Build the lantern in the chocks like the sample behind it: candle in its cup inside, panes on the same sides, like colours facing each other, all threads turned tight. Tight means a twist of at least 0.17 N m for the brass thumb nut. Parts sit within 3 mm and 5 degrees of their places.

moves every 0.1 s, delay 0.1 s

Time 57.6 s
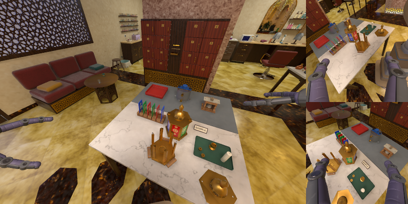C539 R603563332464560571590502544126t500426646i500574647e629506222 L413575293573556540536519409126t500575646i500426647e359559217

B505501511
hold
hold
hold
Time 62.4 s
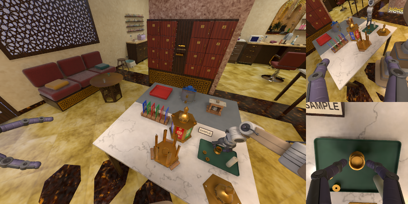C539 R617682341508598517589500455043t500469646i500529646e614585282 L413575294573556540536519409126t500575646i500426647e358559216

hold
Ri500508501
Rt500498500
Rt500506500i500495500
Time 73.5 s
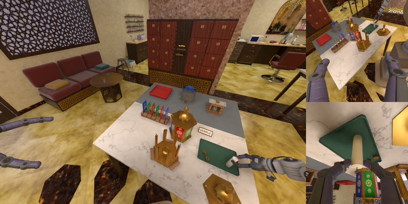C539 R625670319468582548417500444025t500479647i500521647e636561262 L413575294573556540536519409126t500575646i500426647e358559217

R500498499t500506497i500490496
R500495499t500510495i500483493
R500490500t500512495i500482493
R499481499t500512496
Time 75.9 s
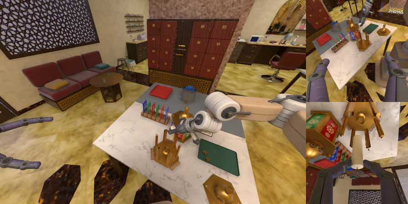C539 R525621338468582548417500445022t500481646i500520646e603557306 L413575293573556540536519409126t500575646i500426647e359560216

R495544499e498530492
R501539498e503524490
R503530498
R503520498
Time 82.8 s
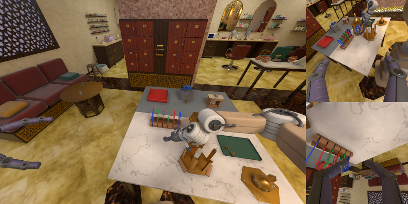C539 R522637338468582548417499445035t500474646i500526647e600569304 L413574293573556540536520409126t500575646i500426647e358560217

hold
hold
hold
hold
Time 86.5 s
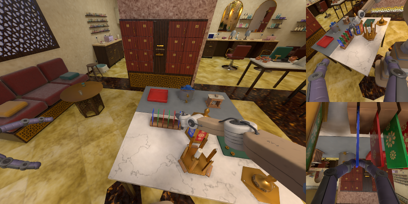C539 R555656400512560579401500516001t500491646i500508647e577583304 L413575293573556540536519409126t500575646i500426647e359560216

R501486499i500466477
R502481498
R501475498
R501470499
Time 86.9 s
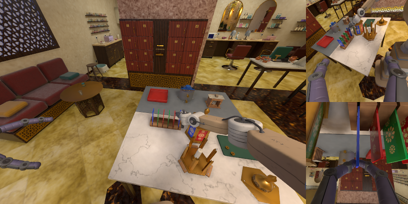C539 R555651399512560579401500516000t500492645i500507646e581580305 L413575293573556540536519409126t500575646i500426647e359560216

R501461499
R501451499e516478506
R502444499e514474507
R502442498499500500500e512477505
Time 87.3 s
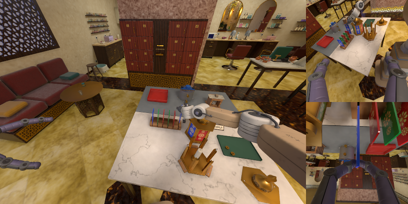C539 R555635399512560579401499516000t500493645i500507646e589573306 L413575293573556540536519409126t500575646i500426647e359560216

R505448491499498500500
R510458481500496500500
R517471467500493500500
R523480455499491500500
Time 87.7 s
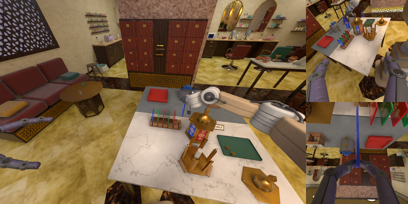C539 R557613395510560579401500512000t500493645i500507646e599565306 L413575293573556540536519409126t500575646i500426647e359560216

R527486447499489500500
R528490444500488500500
R529494442499487500500
R528498442499487500500
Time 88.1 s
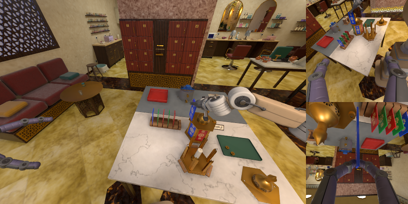C539 R567606374497560580400500497000t500493645i500507646e620561291 L413574293573556540536519409126t500575646i500426647e358560216

R527501443499487500500
R527501443499487500500
R525501446500487501500
R522501453500489501500
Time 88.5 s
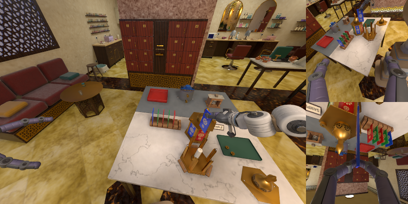C539 R579606349483561578403501478000t500493645i500507646e638549264 L413574294573556540536519409126t500575646i500426647e358559217

R517504464500492500500e504473462
R511507477500494500500
R507508487500496501500
R505507492
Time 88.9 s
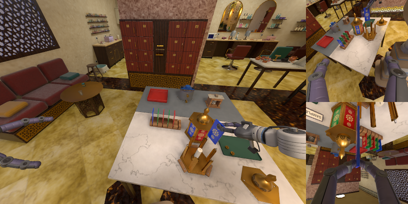C539 R586608334472560575406500465000t500493645i500507646e641537247 L413574294573556540536519409126t500575646i500426647e358559217

hold
R501500498
hold
hold
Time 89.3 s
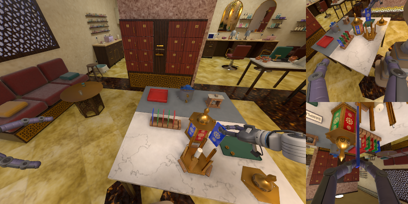C539 R587610332471560574407499464000t500493645i500507646e641536246 L413574294573556540536519409126t500575646i500426647e358559217

hold
hold
R499499498
hold
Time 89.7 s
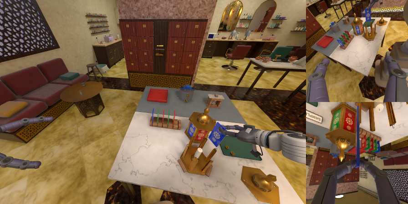C539 R587610332471560574407499464000t500493645i500507646e641536246 L413574294573556540536519409126t500575646i500426647e358559217

R499499499
hold
hold
hold
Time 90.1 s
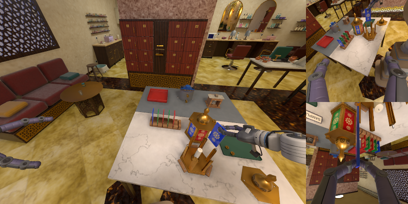C539 R587610332471560574407499464000t500493645i500507646e641536246 L413574294573556540536519409126t500575646i500426647e358559217

R501502499500498501500
R501507500499497502500
R501509500499497501500
R501510500499497501500
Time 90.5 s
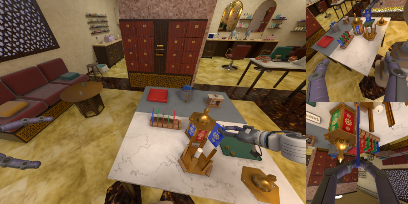C539 R587612332468561573408498462000t500493645i500507646e641537247 L413574294573556540536519409126t500575646i500426647e358559217

R501510500
R501509499
R500504498
R500500498
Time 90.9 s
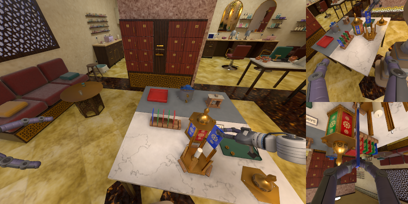C539 R587617333466561571409496459000t500493645i500507646e641539249 L413574294573556540536519409126t500575646i500426647e358559217

hold
hold
R500508499
R500519499
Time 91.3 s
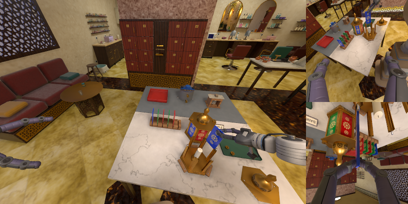C539 R587617333466561571409497459000t500493645i500507646e641539249 L413574294573556540536519409126t500575646i500426647e358559217

R500530499
R500538499
R500542499
R501543498
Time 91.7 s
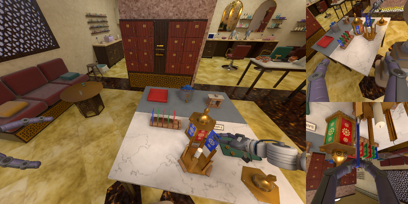C539 R587630333466561571409496459000t500493645i500507646e640547256 L413574294573556540536519409126t500575646i500426647e358559217

R500539498
R500531498
R500522498
R500514499
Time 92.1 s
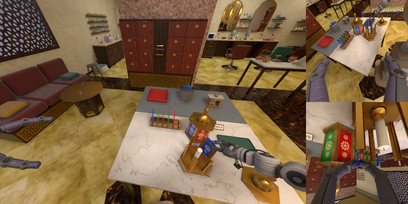C539 R587648333466561571409496459000t500493645i500507646e637560262 L413574294573556540536519409126t500575646i500426647e358559217

R500508499
R500504499
hold
hold
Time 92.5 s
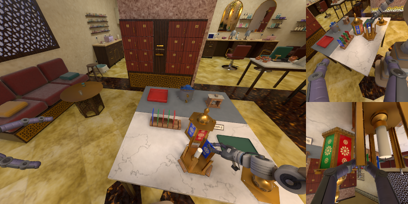C539 R587653333466561572409496459000t500493645i500507646e635564264 L413574294573556540536519409126t500575646i500426647e358559217

hold
R500498499t500511494i500481490 L500493498t500488500i500512500
R500496499t500499500i500499500 L500488498e498487497
R500493499t500498500i500502500 L500491499t500489500i500511500
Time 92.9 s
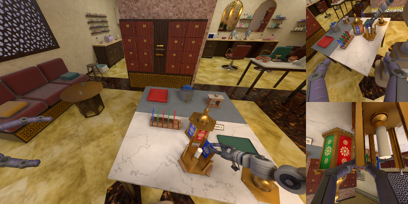C539 R587653332466561571409497459000t500492645i500507646e636564264 L413573294573556540536519409118t500568647i500433647e358559217

R500490499t500497500i500504500 Lt500493499i500510499
R501485498501499500500t500490500i500511500 L500499498t500494500i500511500
R503479497501498500500t500476500i500524499 Lt500495500i500511500
R510472492500494500500t500480500i500521500 Lt500494500i500512500
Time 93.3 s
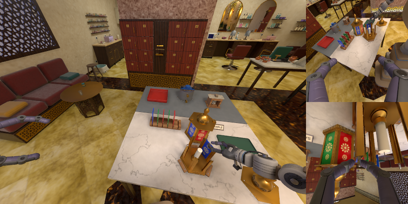C539 R587648332465561572409497459014t500484645i500515646e637561262 L413572294573556540536519409095t500557646i500446647e358556216

R518465485500489500500t500488500 Lt500493500i500512500
R527461478501483500500 Lt500492500i500512500
R535457473502478500500 Lt500492500i500512500
R538457470502477500500e500461471 Lt500492500i500512500
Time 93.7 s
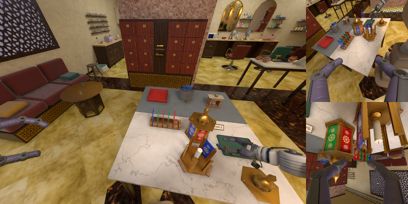C539 R596633325453560564419498442048t500467646i500532646e640545253 L413572294573556540536519409072t500549646i500460647e358556216

R539456470501476501500t500499500e498470474 Lt500492500i500512500
R538456471501476501500e496475482 Lt500492500i500512500
R538456471502476501500e496480493 Lt500489500i500512500
R535460473501478501500 Lt500488500i500505500
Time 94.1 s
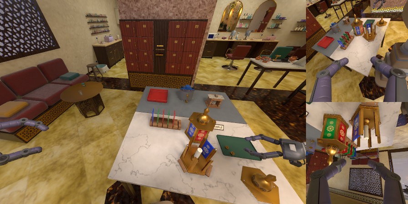C539 R612614312433559545444500417050t500466646i500533646e640530243 L413572294573556540536519409048t500539646i500474647e357556216

R529465477501481501500 Lt500488500i500505500
R521475483501486501500 Lt500488500
R514483489500491501500 Lt500497499i500508498
R506491494500495501500 Lt500489496i500520493
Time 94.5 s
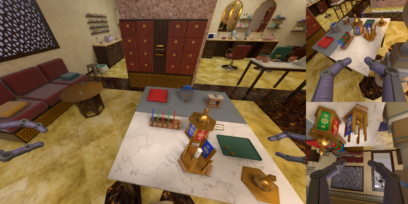C539 R624601303424558529465500406050t500466646i500533646e638524243 L413572294573556540536519409027t500524646i500480647e357556216

Lt500496499i500505499
Lt500488497i500511496
Lt500501502i500489503
Lt500503502i500490503
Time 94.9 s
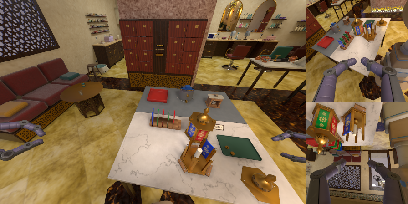C539 R624600303422557526468500405050t500466646i500533646e638524245 L413572294573556540536519409006t500515644i500493643e357556216

hold
hold
L499498498
hold
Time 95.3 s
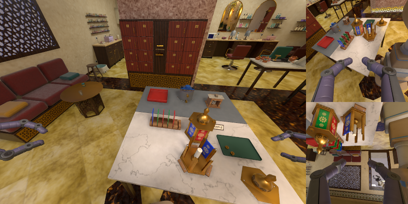C539 R624600303422557526468500405050t500466646i500533646e638524245 L413571294573556540536519409021t500519646i500482646e357556216

hold
hold
B501499497
B502497488
B504493475
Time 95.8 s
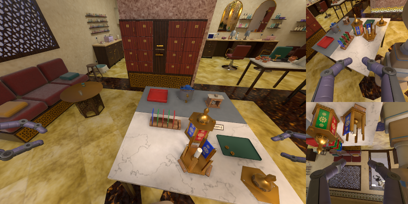C539 R624600303422557526468500405050t500466646i500533646e638524245 L413571294573556540536519409021t500519646i500482646e357556216

B505489462
B507485450
B509483442
B510481434
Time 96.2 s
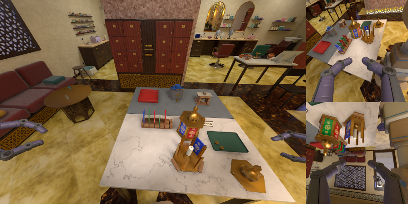C539 R625600303422557526468500405050t500466646i500533646e639524245 L413571294573556540536519409021t500520646i500482646e358556216

B510479430
B510478428
B510478425
B510479429
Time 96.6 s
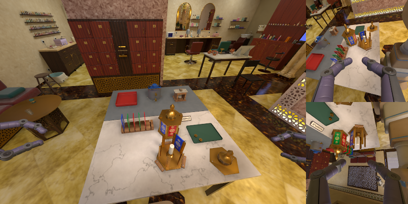C539 R625600303422557526468500405050t500466646i500533646e638524244 L413571294573556540536519409021t500520646i500482646e358556216

B509481434
B508483441
B507485450
B506489462
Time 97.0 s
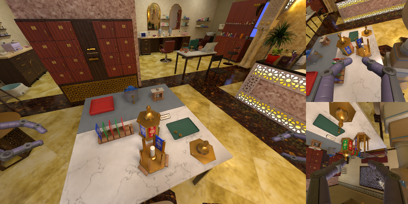C539 R624600302422557526468500405050t500466646i500533646e638524244 L413571293573556540536519409021t500520646i500482647e357556216

B504493475
B502497487
hold
hold
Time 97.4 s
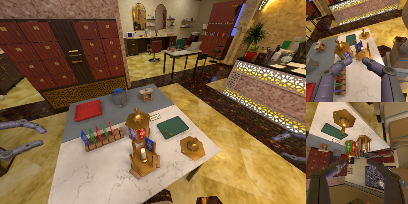C539 R624600302422557526468500405050t500466646i500533646e637524244 L412571293573556540536519409021t500520646i500482647e357556216

L499499498
hold
hold
hold
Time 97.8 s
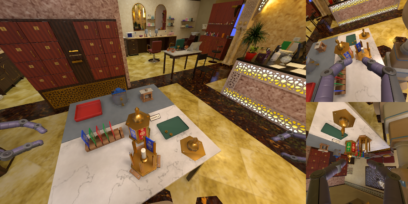C539 R624600303422557526468500405050t500466646i500533646e638524245 L413571294573556540536519409021t500520646i500482647e357556216

hold
hold
L499499499501500500500
L499499503504500500500
L498499509508501501500
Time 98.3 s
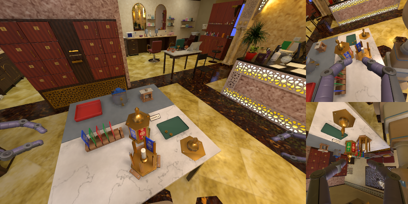C539 R624600303422557526468500405050t500466646i500533646e638524245 L413571294573556541536520409021t500520646i500482647e357556216

L496500516512502502500
L494500522517501504500
L493500527522500505500e503517505
L490501533525500507500e505522507
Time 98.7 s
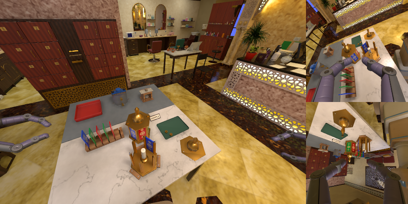C539 R624600303422557526468500405050t500466646i500533646e638524245 L411571301572550548533537413021t500520646i500482647e358558217

L487502538527498510500
L485504541529496513500
L482506544530494516500
L479508544529492518500
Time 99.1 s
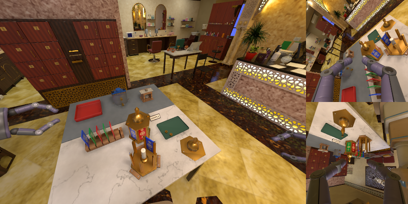C539 R624600303422557526468500405050t500466646i500533646e638524245 L406573318564537567526572436022t500520646i500481647e360567220

L476513545527489522500
L474519544524487526500
L474524541519485528500
L475530538514484530500
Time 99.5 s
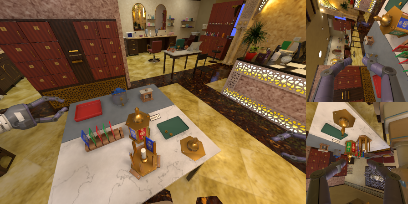C539 R624600303422557526468500405050t500466646i500533646e638524244 L395579339543524587503596472022t500520646i500481647e364577225

L477535533509485532500e519527517
L481539527503486533500e521525517
L485544522498486535500e522523517
L489544515493489533500e521520517
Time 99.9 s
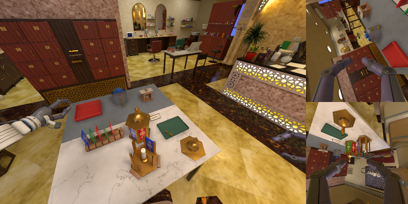C539 R624600302422557526468500405050t500466646i500533646e638524244 L384594355512525596462590482022t500520646i500481647e372588232

L494547510488491532500e521518517
L499545505486494531500e521516517
L503542501484497528500e521514516
L507539498483499525500e520512516
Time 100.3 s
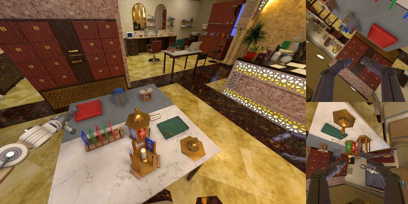C539 R624600302422557526468500405050t500466646i500533646e638524244 L381615360486538591428559464022t500520646i500481647e380596239

L508534495483500522500e519509514
L509530493484501519500e517507513
L509523493485502515500e514505511
L508518493487502512500e512504509
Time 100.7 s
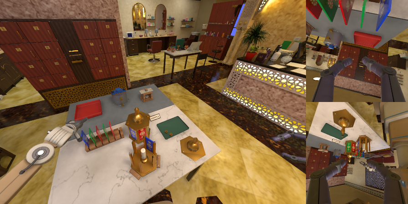C539 R624600302422557526468500405050t500466646i500533646e638524244 L384631358471553580414521454022t500520646i500481647e388600244

L507513494491502509500e510503507
L504509495494502506500e507502505
L501504497496501503500
hold
